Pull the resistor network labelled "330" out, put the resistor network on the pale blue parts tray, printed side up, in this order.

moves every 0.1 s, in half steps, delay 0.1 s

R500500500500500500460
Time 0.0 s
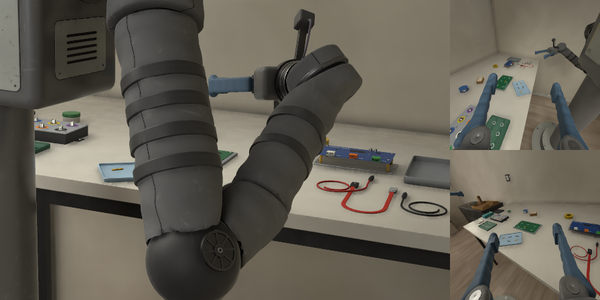C514 R511551556467520592594503533124e494576432 L384530601598518489487510401124e313571544

R497502511497500500460
R491506531490500498460
R483512560480498500460
R474518589472498499460
R467524607465500498463e625506613
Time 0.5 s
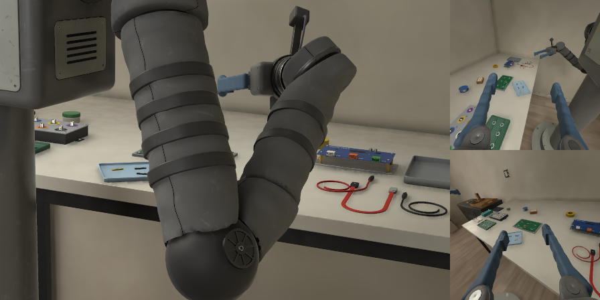C514 R509552562466526591594505534073e499577435 L384530601598518489487510401124e313571544

R461528618461504493500e627502641
R459532622459508492500e618494664
R458536624458512491500e604484678
R459536614461514491500
R460534602465514492500e581456657
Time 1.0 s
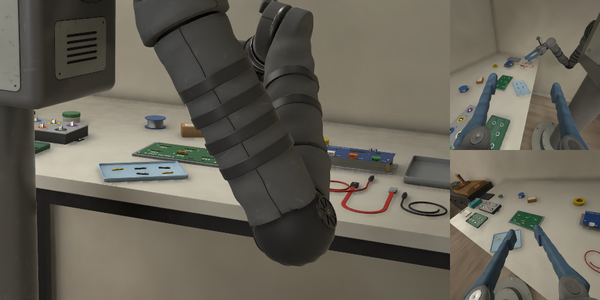C514 R500558587471551581595510528042e523577464 L384530601598518489487510401124e313571545

R461530590469516494500e613410633
R464530578472516494500e639364619
R472532569475518494500e635338615
R476534562476518495500e604340617
R476538562475522497500e564352627
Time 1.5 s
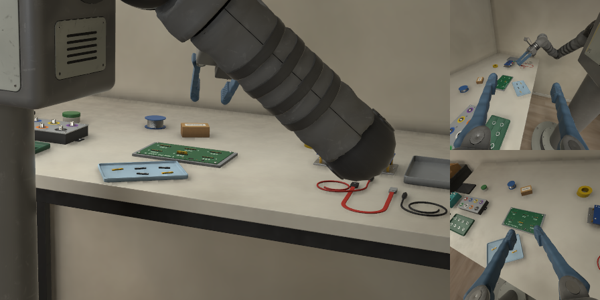C514 R492565604483568571598509515042e545558494 L384530601598518489487510401124e313571545

R472542569472524497500e525370642
R467548573470528495500e488394653
R466550574469532494500e459420650
R464554573468534495500e439434644
R465558567469536496500e426442634
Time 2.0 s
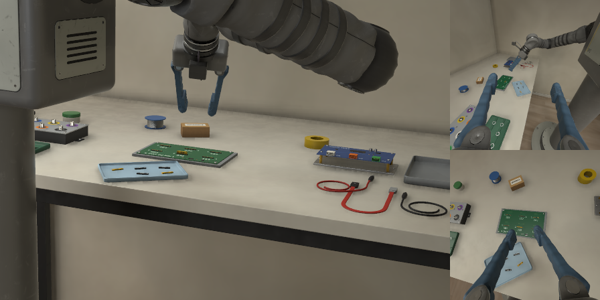C514 R486574619498582558600506494042e550533523 L384530601598518489487510401124e313571545

R468562562470536498500e422448619
R473564550473534498500e424458597
R481560538479528498500e435470574
R488556522487518498500e454482547
R494550511e474490525
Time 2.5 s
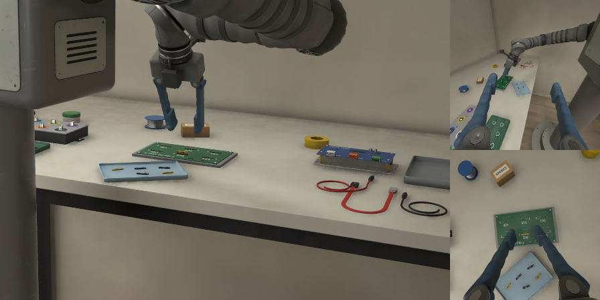C514 R480587630512591539595501470042e534523546 L384530601598518489487510401124e313571544

R496540504497502500500e488494511
R499526501e496494504
hold
hold
hold
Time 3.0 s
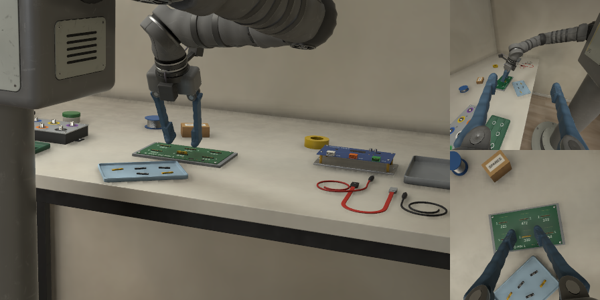C514 R479594631513592537595500468042e531521550 L384530601598518489487510401124e313571544

R500500500500500500489
R500504500
R500508500e500494503
R499510499e500490503
R500510500e500486506
R500510500e500488503
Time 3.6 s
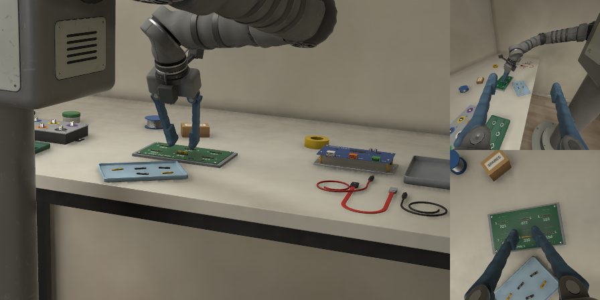C514 R479595631513592537595500468031e531521550 L384530601598518489487510401124e313571544

R500512500e498488504
R500512500e498488504
R500512500e498490504
R501512499e500494503
R500510500
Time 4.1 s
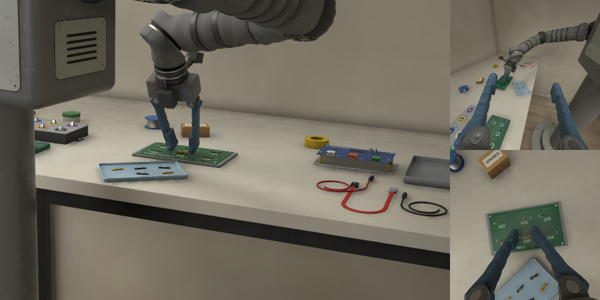C514 R479598631513592537595500468031e530518551 L384530601598518489487510401124e313571544

R500508500
R500508500
R500508500
R500510500
R500500500
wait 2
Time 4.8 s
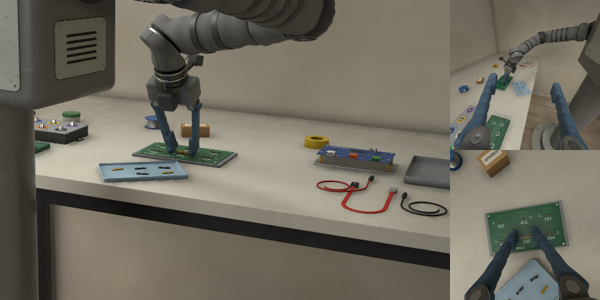C514 R479599631513592537595500468030e530518551 L384530601598518489487510401124e313571544

hold
hold
hold
R500500500500500500490
R500500500500500500485
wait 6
R499496501500500500490
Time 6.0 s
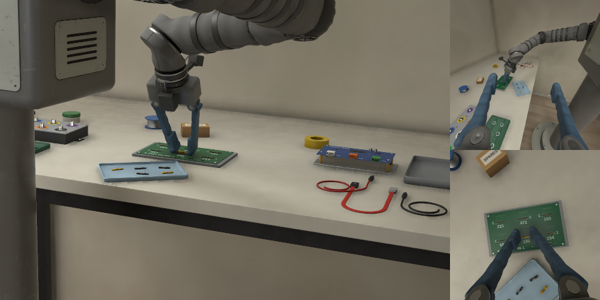C514 R480599631513592537595500468021e530518551 L384530601598518489487510401124e313571544

R499492501
R499484501
R499474501
R500476500
R501480499
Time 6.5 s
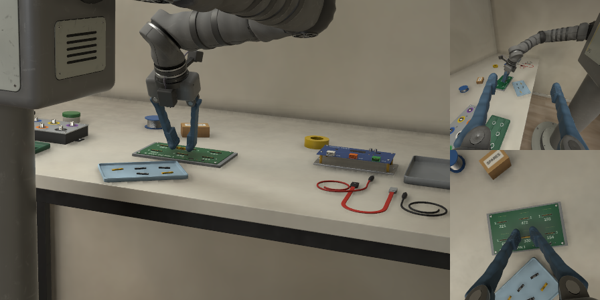C514 R479596631513592537595500468021e530517551 L384530601598518489487510401124e313571544

R501486499500500500500
hold
hold
hold
hold
R489494486494492500500
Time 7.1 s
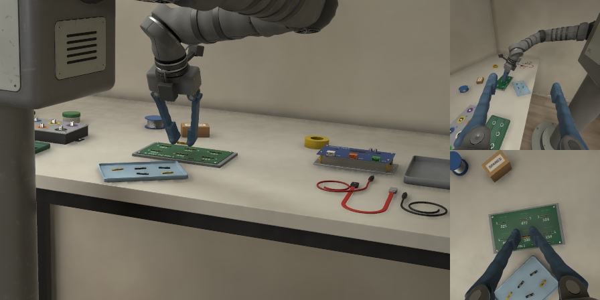C514 R479594631513592537595500468021e531515551 L384530601598518489487510401124e313571544

R477488470489484500500
R463482450482476501500
R453484437476470501500
R446488427470466501500
R444492424469462502500
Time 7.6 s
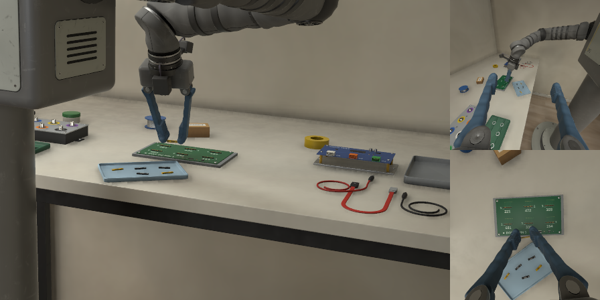C514 R473591623508595529598497481021e531512552 L384530601598518489487510401124e313571544

R442496422469462502500
R442500422469462502500
R442504422470464501500
R442508422470464501500
R445514422470464501500
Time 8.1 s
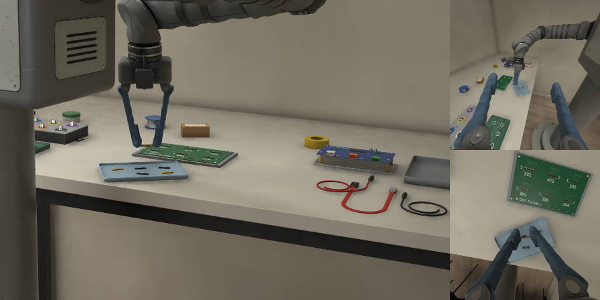C514 R462591607503599510600497509021e528508554 L384530601598518489487510401124e313571544

R446518424470464501500
R453524437477472500500
R463530450484484501500
R479530470
R489526486
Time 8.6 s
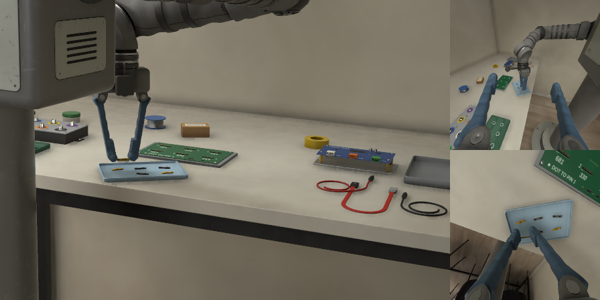C514 R452595593502600494596500529021e522509558 L384530601598518489487510401124e313571544

R497516497
hold
hold
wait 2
R500504500
R500510500
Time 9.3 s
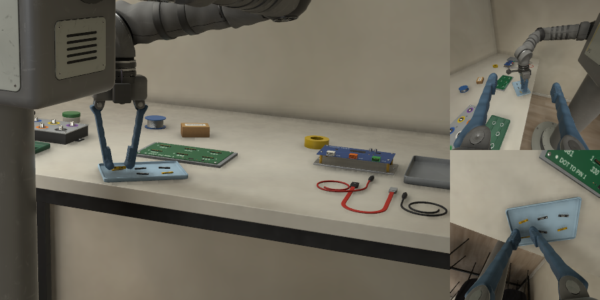C514 R451598592502600493596500529021e521511558 L384530601598518489487510401124e313571544

R500514500
R500514500
R500510500
hold
hold
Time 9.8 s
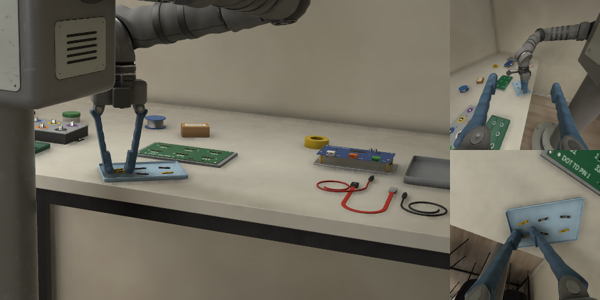C514 R451600592502600493596500529021e521513558 L384530601598518489487510401124e313571544

hold
R500500500500498500510
R500500500500498500507
hold
hold
hold
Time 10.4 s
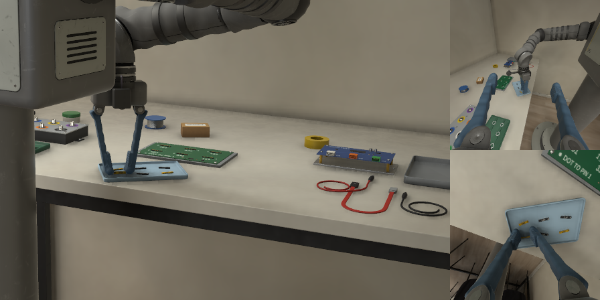C514 R451601592502600493595500530021e521513558 L384530601598518489487510401124e313571544

hold
R500498500
R501486499503500500500
R501468499504500502500
R503442494515500505500
R505424487527500508500
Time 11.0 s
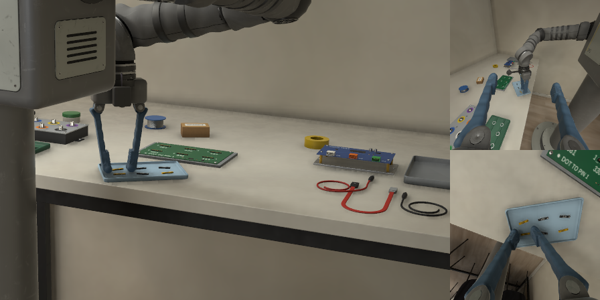C514 R451599592502600494595500530028e522512558 L384530601598518489487510401124e313571544

R506410475538500511500
R509408466541500514500
R509418461537500512500
R511436462531500509500
R506462475520500506500
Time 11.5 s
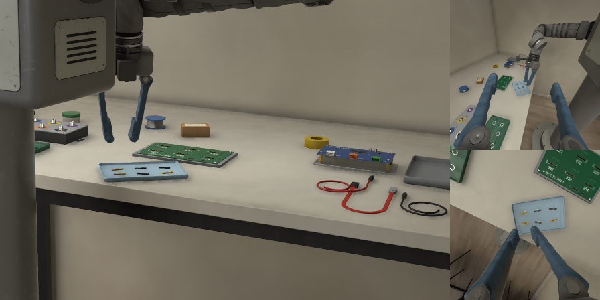C514 R453582587494598518595500530028e535504550 L384530601598518489488510401124e313571544

R503482486
hold
hold
R500500500
hold
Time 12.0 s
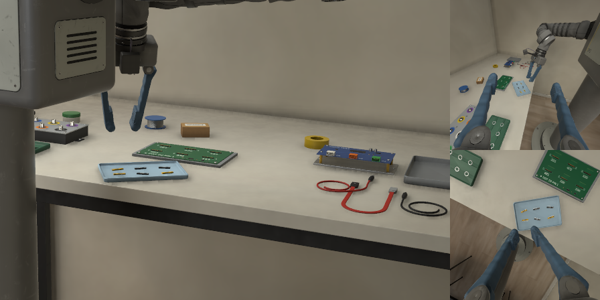C514 R454577583492596527595500530028e540502546 L384530601598518489487510401124e313571544

hold
hold
hold
hold
hold
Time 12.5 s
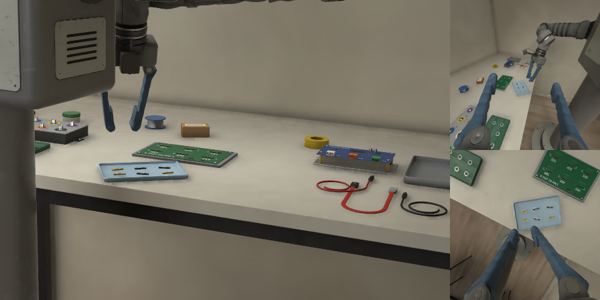C514 R454577583492596526595500530028e540502546 L384530601598518489487510401124e313571544

hold
hold
hold
hold
hold
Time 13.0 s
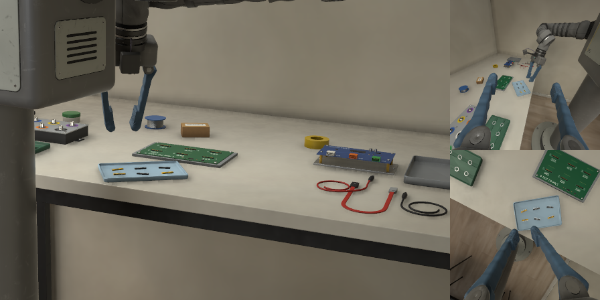C514 R454577583492596526595500530028e540502546 L384530601598518489487510401124e313571544

done
